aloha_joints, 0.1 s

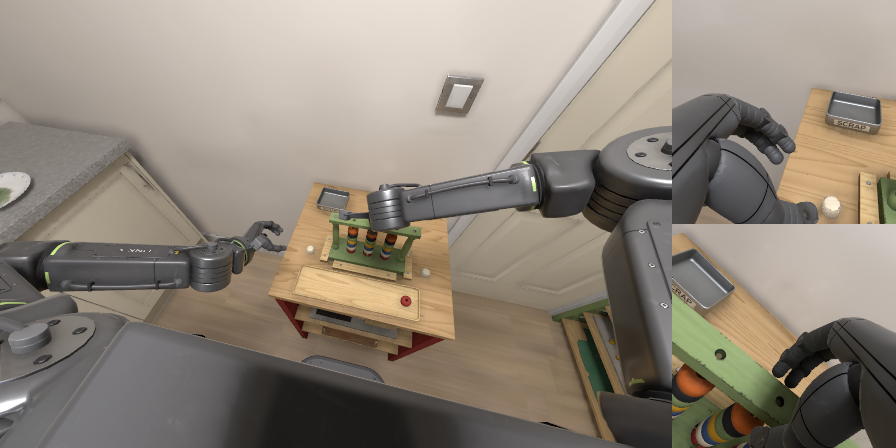R joints 98 19 -118 113 48 -72 109, 483 -9 990, 0 0 -100, 100 -2 0, 40, tips 13 13 104, 20 65 105, 6 65 105, -8 34 55, -18 33 50. L joints 51 81 -95 142 -7 -56 144, 396 223 972, 36 -53 -77, -83 -56 0, 40, tips 12 -13 104, 20 -66 105, 6 -65 105, -8 -34 55, -18 -33 49. Torso joints 807. Base. Head 12 54. Camera 125 17 1468, 57 12 -81, 21 -98 0
[0.886, 1.419, -1.651, 2.484, -0.124, -0.981, 2.522, 0.49, 0.012, -0.013, 0.104, 0.020, -0.066, 0.105, 0.006, -0.065, 0.105, -0.008, -0.034, 0.055, -0.018, -0.033, 0.049, 1.713, 0.325, -2.054, 1.970, 0.838, -1.250, 1.908, 0.50, 0.013, 0.013, 0.104, 0.020, 0.065, 0.105, 0.006, 0.065, 0.105, -0.008, 0.034, 0.055, -0.018, 0.033, 0.050, 0.807, 0.000, 0.000, 0.000, 0.210, 0.944]

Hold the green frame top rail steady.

[0.886, 1.417, -1.651, 2.484, -0.124, -0.983, 2.521, 0.49, 0.012, -0.014, 0.104, 0.020, -0.065, 0.105, 0.005, -0.064, 0.105, -0.008, -0.034, 0.055, -0.018, -0.033, 0.049, 1.713, 0.325, -2.054, 1.970, 0.838, -1.250, 1.908, 0.49, 0.012, 0.013, 0.104, 0.020, 0.065, 0.105, 0.006, 0.066, 0.105, -0.008, 0.034, 0.055, -0.017, 0.033, 0.049, 0.807, 0.000, 0.000, 0.000, 0.209, 0.944]
